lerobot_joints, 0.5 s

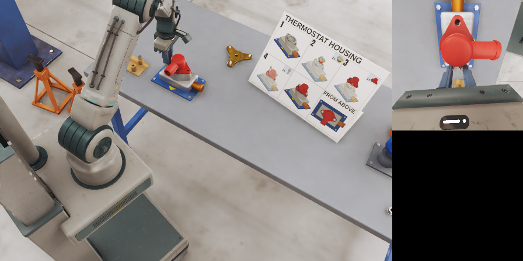R joints -12 39 17 102 -16 41 108, 525 222 110, 0 1 -100, -94 -35 0, 22. Torso joints 513. Base. Camera -93 -567 1144, 38 38 -84, 73 -68 2
{"j1.pos": -12.3, "j2.pos": 39.3, "j3.pos": 17.4, "j4.pos": 102.5, "j5.pos": -16.1, "j6.pos": 40.8, "j7.pos": 107.7, "grip.pos": 20, "t1.pos": 513.4, "forward.pos": 0.0, "left.pos": 0.0, "turn_left.pos": 0.0}

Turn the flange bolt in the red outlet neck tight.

{"j1.pos": -13.6, "j2.pos": 39.1, "j3.pos": 15.7, "j4.pos": 102.5, "j5.pos": -14.7, "j6.pos": 40.4, "j7.pos": 111.9, "grip.pos": 0, "t1.pos": 513.6, "forward.pos": 0.1, "left.pos": 0.0, "turn_left.pos": 0.0}
